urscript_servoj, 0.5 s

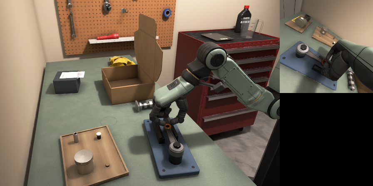R joints 4 3 128 -2 -93 2, 546 -17 73, 0 0 -100, 99 -12 0, 5, tips 23 38 129, 24 71 131, 8 53 90, -13 48 80. Torso joints 652. Base. Camera 778 497 490, -23 -85 -47, -97 25 1
servoj([0.0633, 0.0459, 2.2259, -0.0329, -1.6267, 0.0426])
rq_move(244)
set_thumb([0.023, 0.038, 0.129])
set_index([0.024, 0.071, 0.131])
set_middle([0.008, 0.053, 0.090])
set_ring([-0.013, 0.048, 0.080])
set_torso([0.652])
set_base([0.000, 0.000, 0.0000])

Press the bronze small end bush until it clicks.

servoj([0.0624, 0.0210, 2.1862, -0.0333, -1.5643, 0.0453])
rq_move(255)
set_thumb([0.023, 0.042, 0.128])
set_index([0.025, 0.067, 0.129])
set_middle([0.008, 0.052, 0.086])
set_ring([-0.013, 0.048, 0.076])
set_base([0.000, 0.000, 0.0002])
